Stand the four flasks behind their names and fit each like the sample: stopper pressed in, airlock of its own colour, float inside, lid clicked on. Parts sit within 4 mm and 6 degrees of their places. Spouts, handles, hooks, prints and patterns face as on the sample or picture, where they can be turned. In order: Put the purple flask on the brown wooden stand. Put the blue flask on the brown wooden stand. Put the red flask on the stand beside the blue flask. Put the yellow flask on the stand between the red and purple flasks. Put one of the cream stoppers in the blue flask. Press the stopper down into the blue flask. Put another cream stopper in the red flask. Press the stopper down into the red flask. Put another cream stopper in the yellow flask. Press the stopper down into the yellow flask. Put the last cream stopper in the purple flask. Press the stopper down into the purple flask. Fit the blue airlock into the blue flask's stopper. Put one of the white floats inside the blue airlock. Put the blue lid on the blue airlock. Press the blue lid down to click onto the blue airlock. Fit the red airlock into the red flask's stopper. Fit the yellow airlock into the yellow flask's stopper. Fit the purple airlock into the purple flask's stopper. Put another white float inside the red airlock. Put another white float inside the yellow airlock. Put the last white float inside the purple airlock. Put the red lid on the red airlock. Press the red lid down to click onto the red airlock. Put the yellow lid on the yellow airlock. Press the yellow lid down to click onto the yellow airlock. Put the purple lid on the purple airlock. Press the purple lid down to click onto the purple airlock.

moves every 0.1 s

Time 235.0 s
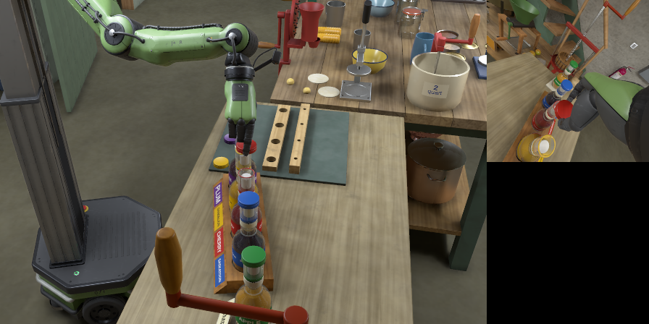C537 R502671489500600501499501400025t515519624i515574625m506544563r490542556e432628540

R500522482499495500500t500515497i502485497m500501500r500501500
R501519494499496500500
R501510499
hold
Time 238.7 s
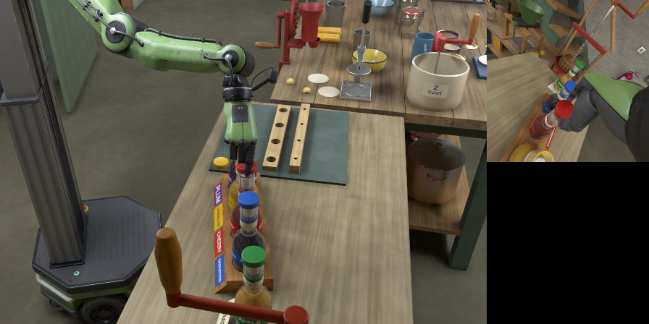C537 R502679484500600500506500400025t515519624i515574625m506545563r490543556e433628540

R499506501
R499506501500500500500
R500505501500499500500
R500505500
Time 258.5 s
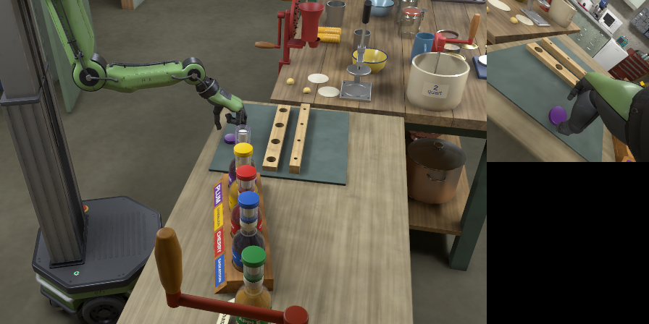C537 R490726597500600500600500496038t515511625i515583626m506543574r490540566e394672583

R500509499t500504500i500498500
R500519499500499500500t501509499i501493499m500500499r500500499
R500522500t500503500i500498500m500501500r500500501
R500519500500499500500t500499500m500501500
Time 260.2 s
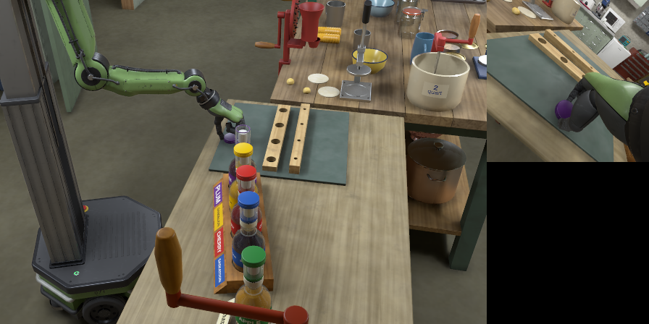C537 R490733596500600500600500497025t516519624i515574625m506544569r490540561e395672583

R502460485500507500500
R503457474500511500500m500500497r500501497
R504458465500515500500
R505460462500517500500t500515497m500500497r500501498
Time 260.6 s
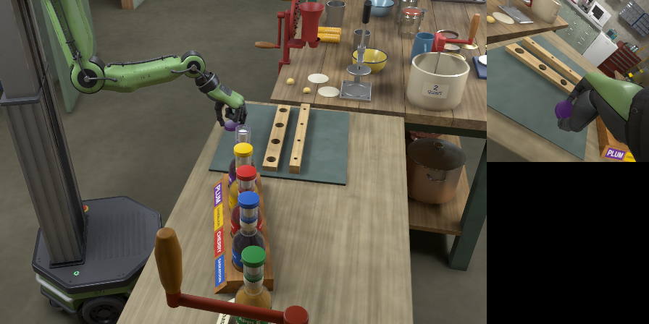C537 R491716587500600500598500482025t516519624i514574625m506544565r490541558e395671575

R506462461500518500500
R506464463500519500500m500501498r500501499
R505466465500519500500
R504468466499519500500
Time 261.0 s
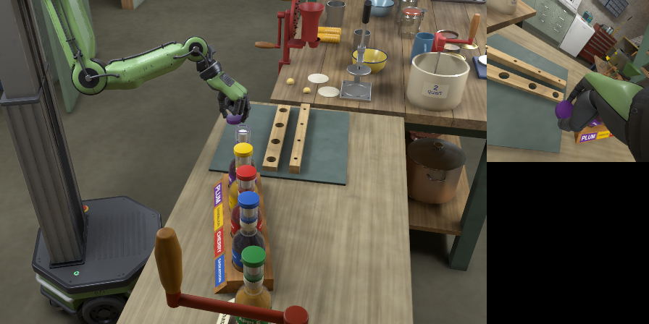C537 R494701571500600501590500456025t515519624i514574625m506545563r490542556e400666564

R504470468499518501500
R504471470500518501500
R504472470500519500500
R503474470500519500500
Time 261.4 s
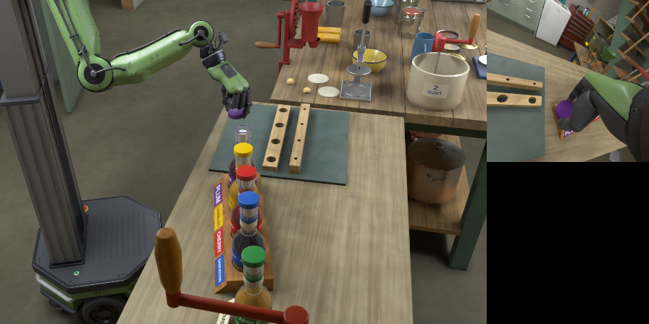C537 R495690560500600500576500436025t515519624i514574625m506545563r490542556e407660557

R503476471500519500500
R503477470500519500500
R504479469499518500500
R504481468500518500500
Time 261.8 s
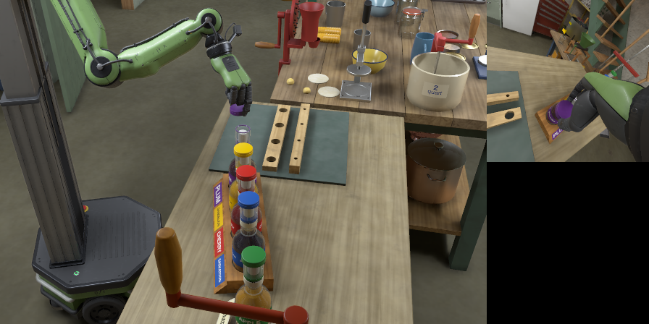C537 R498679546500600500553500415025t515519624i514574625m506545563r490542556e415654552

R503485467500518500500
R503491466500517500500
R503500470500513500500
R502507475500509500500
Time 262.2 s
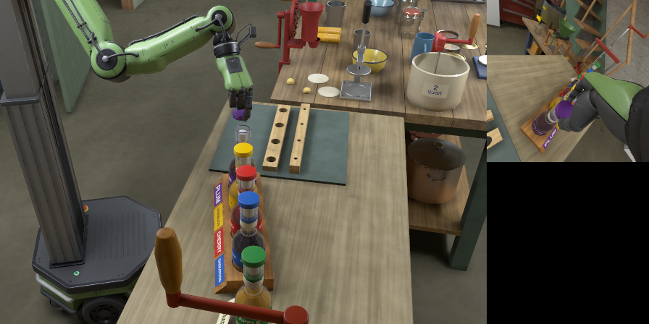C537 R500675532500600500531500405025t515519624i514574625m506545563r490542556e420648548

R500509486
R500505495
R499502500
R499501501
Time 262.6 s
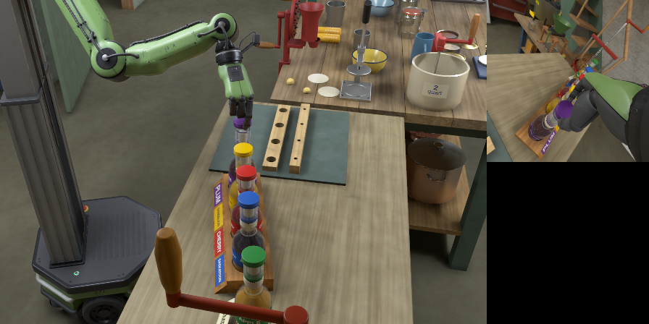C537 R500678529500600500527500404025t515519624i514574625m506545563r490542556e420648548

R500501500
R500501500
hold
hold
hold
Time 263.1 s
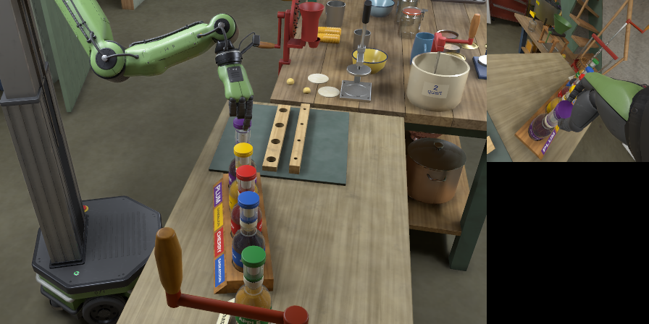C537 R500678529500600500527500404025t515519624i514574625m506545563r490542556e420648548

R501502501500499500500
R501504501500498500500
R501505501500498500500
R500505501500498500500
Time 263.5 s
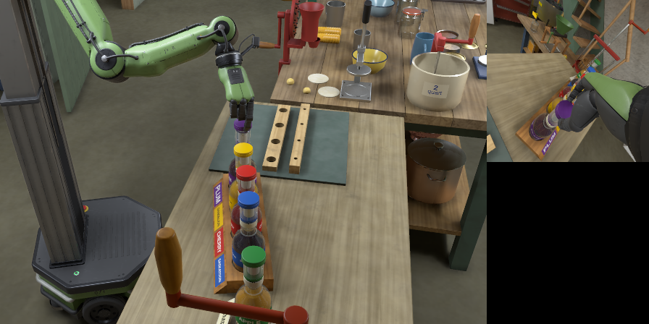C537 R500680529500600500530500405025t515519624i514574625m506545563r490542556e420648548

R500505500
R500505500500499500500
R500505500
R500504500500499500500
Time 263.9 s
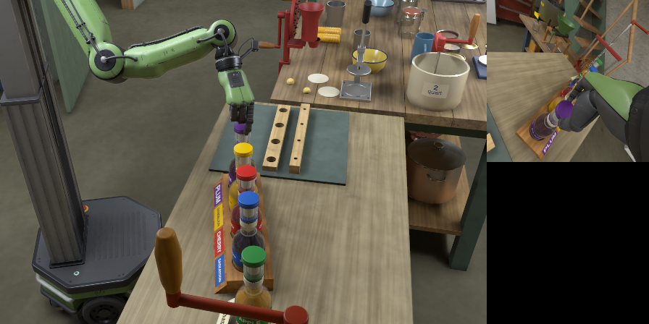C537 R500682529500600500531500405025t515519624i514574625m506545563r490542556e419649548

hold
R500500501
hold
hold
